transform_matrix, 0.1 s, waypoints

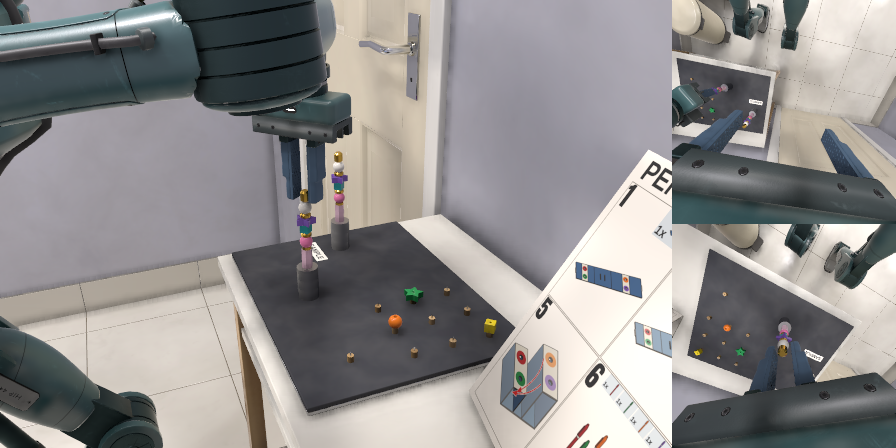R 440 -62 925, -1 -1 -100, -67 74 0, 20. L 384 161 1130, 0 0 -100, 0 100 0, 110. Base. Camera 261 -740 1210, 28 86 -43, 95 -32 -3
right matrix: -0.744 -0.668 -0.006 0.440 -0.668 0.744 -0.005 -0.062 0.008 0.000 -1.000 0.925; gripper: 0.020
left matrix: -1.000 -0.002 0.001 0.384 -0.002 1.000 0.000 0.161 -0.001 0.000 -1.000 1.130; gripper: 0.110
base: 0.000 0.000 0.000

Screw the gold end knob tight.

right matrix: -0.815 -0.579 -0.007 0.439 -0.579 0.815 -0.005 -0.062 0.008 0.000 -1.000 0.925; gripper: 0.008
left matrix: -1.000 -0.002 0.000 0.384 -0.002 1.000 0.000 0.161 0.000 0.000 -1.000 1.130
